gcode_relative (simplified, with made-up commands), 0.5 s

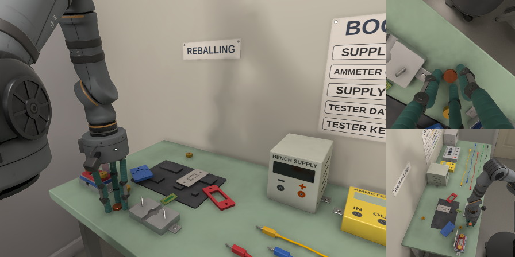R 424 97 15, 0 0 -100, -99 17 -1, 33. Base. Camera 146 -393 384, 74 59 -31, 61 -79 -4

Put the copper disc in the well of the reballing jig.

G91 G1 X-0.5 Y-0.7 Z2.1
